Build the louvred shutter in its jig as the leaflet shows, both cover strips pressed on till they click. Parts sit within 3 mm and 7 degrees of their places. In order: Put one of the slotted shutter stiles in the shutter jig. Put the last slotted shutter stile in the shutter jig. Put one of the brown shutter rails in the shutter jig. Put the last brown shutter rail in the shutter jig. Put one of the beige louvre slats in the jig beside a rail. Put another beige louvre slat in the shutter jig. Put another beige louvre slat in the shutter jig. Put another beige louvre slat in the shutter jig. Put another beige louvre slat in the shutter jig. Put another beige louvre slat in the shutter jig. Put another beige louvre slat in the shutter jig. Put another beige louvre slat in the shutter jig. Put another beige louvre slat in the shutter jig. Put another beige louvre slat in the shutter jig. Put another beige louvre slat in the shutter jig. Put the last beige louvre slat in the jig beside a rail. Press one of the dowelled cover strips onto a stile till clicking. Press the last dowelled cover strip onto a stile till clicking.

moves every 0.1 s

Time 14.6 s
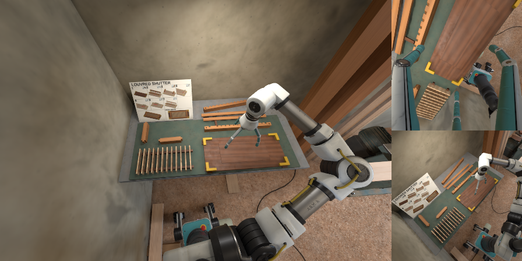C559 R563669342500600500507500400175t500404700i583548700m417548700e627615283

hold
R502502506t500503500i497498500m503498500
R505507514t500509500i492496500m508496500
R509515527t500512500i490494500m510494500
R512522538t500511500i490494500m510494500
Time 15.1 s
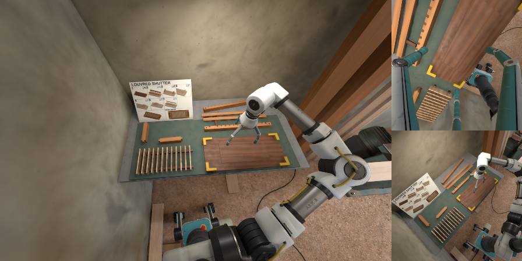C559 R565672348500600500507500400158t500415700i574543700m426543700e626616284

R516527548t500511500i490494500m510494500
R519532555t500511500i490495500m510495500
R520535560t500511500i490495500m510495500
R521536561t500511500i490494500m510494500
R520537561t500511500i491494500m510494500
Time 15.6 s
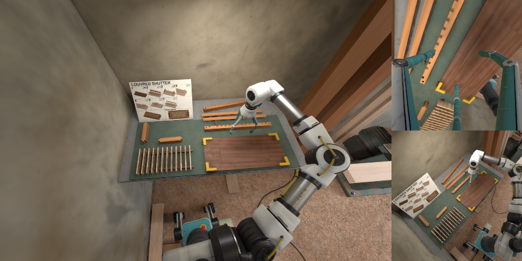C559 R573686371500600499507499400122t500432700i558534700m442534700e620619294

R520538558t500511500i490494500m510494500
R516540548t500511500i490494500m510494500
R512540536t500511500i490494500m510494500
R507535521t500511500i490494500m510494500
R503527510t500504500i497499500m502499500
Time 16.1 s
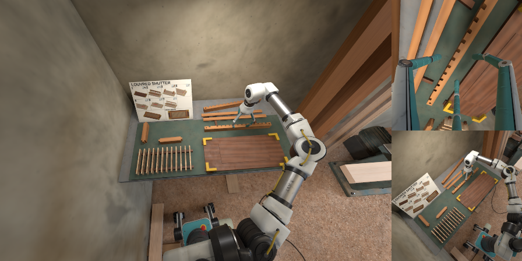C559 R579702388500600499507499400086t500450700i543525700m457525700e611626304

R501517503t500510499i487493499m512493499
R499509500t500502500i498499500m502499500
Ri498499500m502499500
R499501499t500501500i502501500m499501500
hold
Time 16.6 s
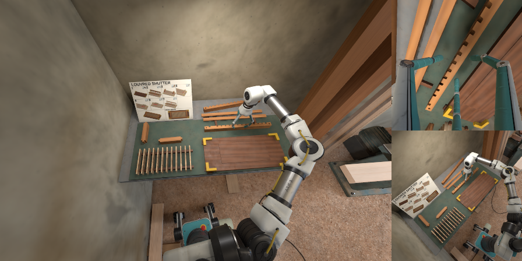C559 R579706389500600500507500400077t500455699i539523699m461523699e611628305

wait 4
R499498498
R499497497
hold
R499497497
hold
hold
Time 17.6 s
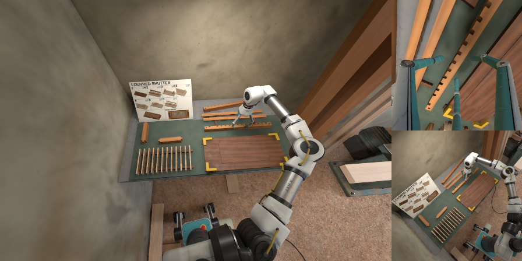C559 R579706389500600500507500400075t500456699i538522699m462522699e612628305

R499507498
R499516498
R499524498
R499523498
R499516497
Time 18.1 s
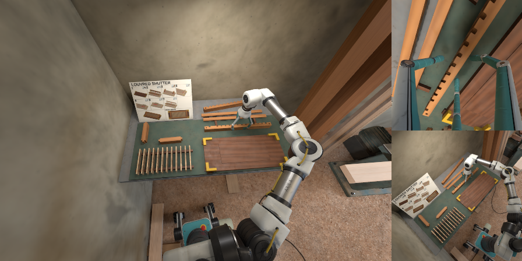C559 R579712388500600500507500400075t500456699i538522699m462522699e612631305

R499507498
hold
hold
hold
Rt500514501i487492500m513492500
Rt500512502
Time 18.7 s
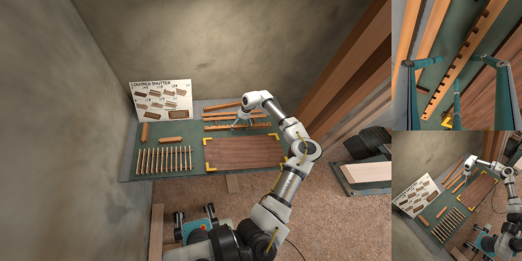C559 R579715388500600500507500400070t500459700i536521699m464521699e612632305

Rt500512501
Rt500513500i496498500
Rt500515499i496497500m504497500
Rt500514499i495497500m505496500
Rt500512499i495496500m505495500
